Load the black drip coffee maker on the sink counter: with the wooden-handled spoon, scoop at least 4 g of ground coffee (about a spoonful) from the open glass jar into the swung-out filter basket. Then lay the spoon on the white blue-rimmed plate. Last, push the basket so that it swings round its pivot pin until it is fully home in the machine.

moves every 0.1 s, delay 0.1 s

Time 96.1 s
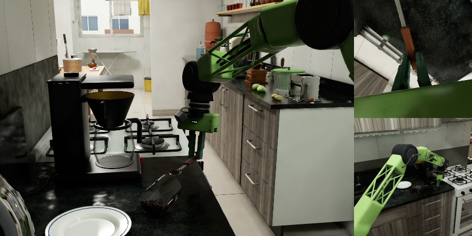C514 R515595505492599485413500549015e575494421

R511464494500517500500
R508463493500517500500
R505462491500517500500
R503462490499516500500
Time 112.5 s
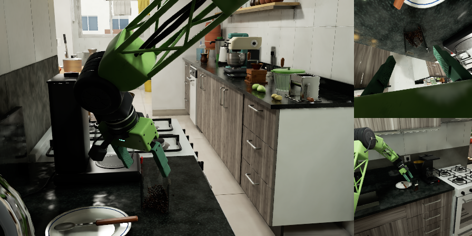C514 R485576445527586542417499555085e554467363

R492478490485526514460
R490478491486526515460
R488476492487527516460
R485476494489527517465
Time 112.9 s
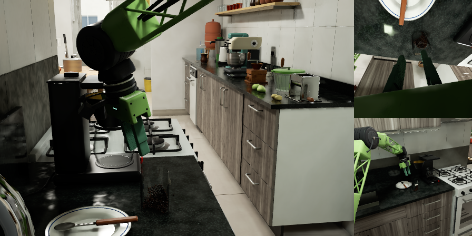C514 R481566440519597514443499582028e557467368

R485477496491527518500
R484477498493526520500
R483476500495526520500
R482476502497527520500
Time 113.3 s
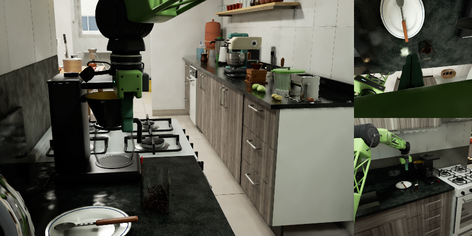C514 R474556438494600500479499598000e564464369

R482479504499527521500
R483478505501527521500
R483478506503527521500
R482481509505527520500
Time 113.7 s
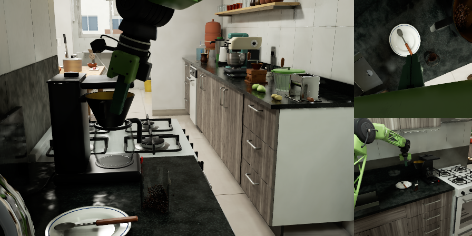C514 R466546440467594507519499598000e573458365

R484482510507526519500
R481483512508523517500
R479486514508520514500
R480491513505514509500
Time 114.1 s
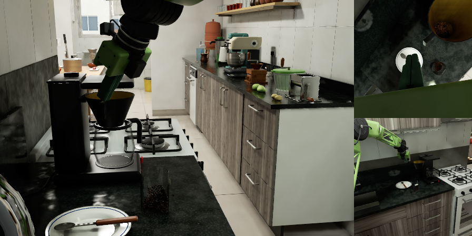C514 R459539444451581531552499585000e578453358

R485496509503507505500
R492499506
hold
hold
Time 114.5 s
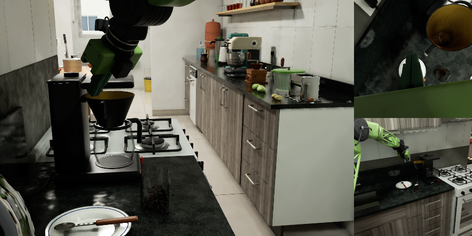C514 R454537448449577538560500580000e575454358

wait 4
R500501501
hold
hold
hold
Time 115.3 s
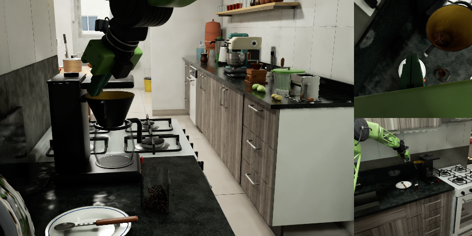C514 R454537448449577539560500580000e575454358

R498504502
R494511504
R489521508
R487527512
R493524515
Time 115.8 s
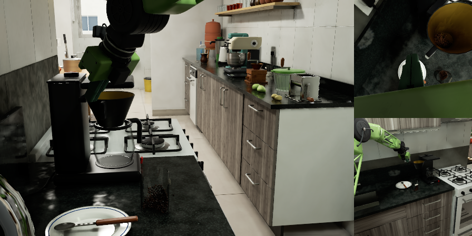C514 R451542450449577538560500580000e572456360

R502517517500498501500
R515508518500495501500
R524503520500492500500
R529500522500490500500
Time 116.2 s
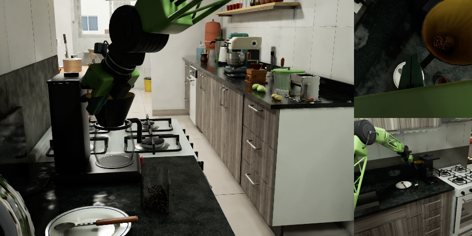C514 R452550457447577537557500582000e570459366

R529500525500489500500
R527500528500488500500
R524500530500488500500
R521501533500488500500
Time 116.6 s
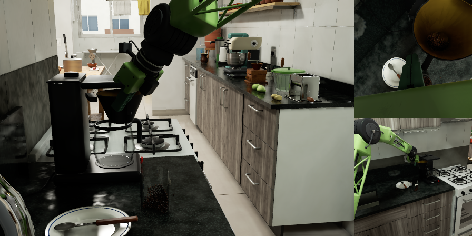C514 R464549467443577528544500590000e577459373

R517501535500488500500
R513501537499488500500
R509501538499488500500
R505501539500488500500
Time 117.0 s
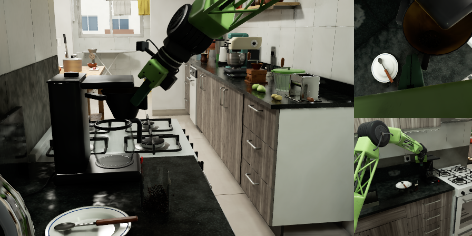C514 R472549481439577518528500596000e580464385

R501501538500488500500
R496501538500488500500
R493501536500489501500
R492501531500491501500
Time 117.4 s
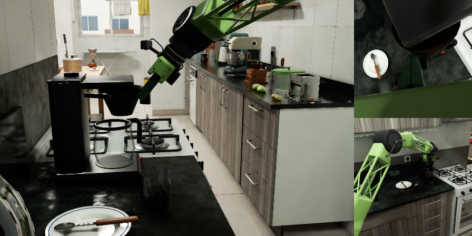C514 R473549498437577507510500600000e578475401

R492500524500493500500
R493500517500495500500
R494500512500496501500
R495500509500497501500
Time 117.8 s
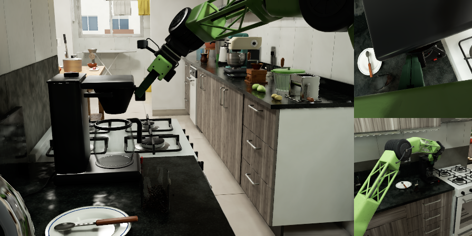C514 R470550508436577499499500600000e573487413

R495501508500498500500
R496500506
R497499503500499500500
R498500502
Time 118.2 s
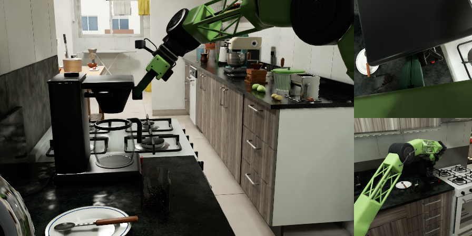C514 R468549512436577497495500600000e572492417

hold
hold
hold
hold
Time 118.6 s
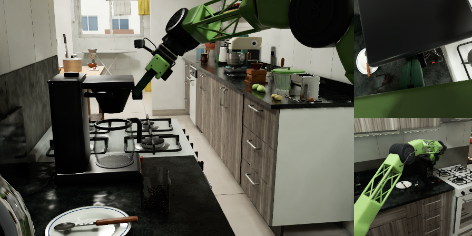C514 R468549512436577496494500600000e571493418

hold
R501499500
R505495497
R513488494
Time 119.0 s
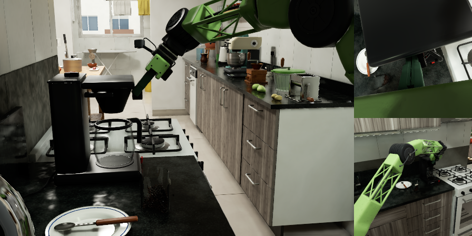C514 R468549512436577496494500600000e571493418

R521481491
R528477490
R533477489500500500540
R537484487500500500540
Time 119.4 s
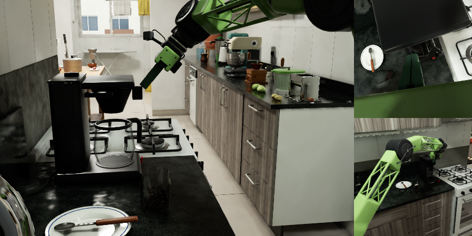C514 R476542509436577497495500600000e577484413

R538492484500500500540
R536500482500500500540
R533504482500500499540
R525505487500500499540
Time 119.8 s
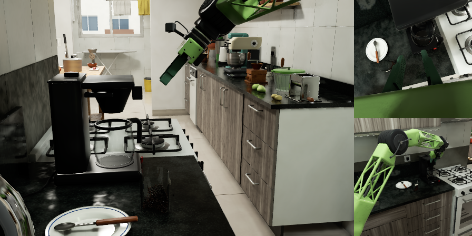C514 R491538502435576497495500600044e589472405

R515504491499500499540
R507503496499500499531
hold
hold
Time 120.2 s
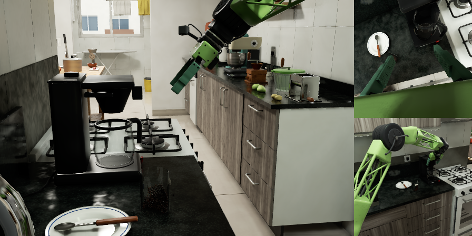C514 R499540498436577497495500600102e593467400

hold
hold
hold
hold
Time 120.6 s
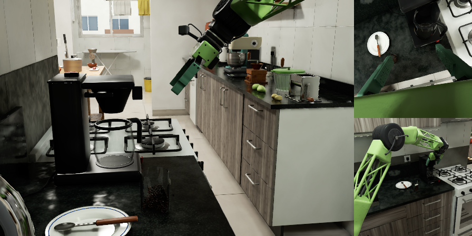C514 R499540498436577497495500600104e593467400

hold
hold
hold
hold
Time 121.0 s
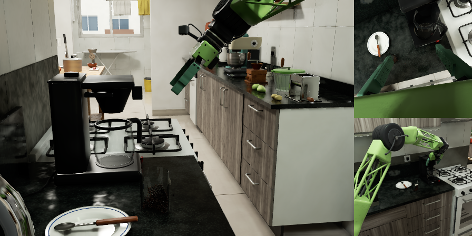C514 R499540498436577497495500600104e593467400

done
